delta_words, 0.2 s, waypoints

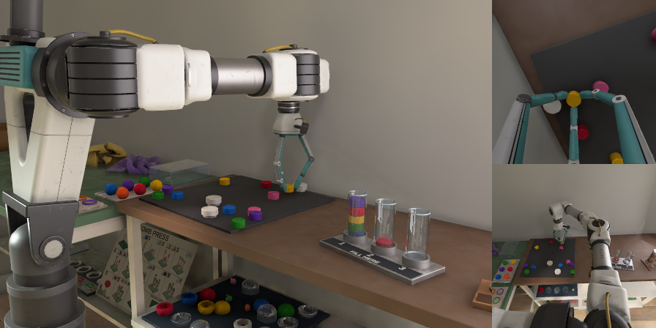R 115 355 1366, 1 100 0, -100 0 8, 27, tips 0 -21 199, 17 10 199, -17 10 199. Base. Camera 388, 0 21 98, 100 0 0

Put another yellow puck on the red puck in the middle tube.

R right 9 up 35 near 28 close 15t500504499i494497498m507496498 B500500500
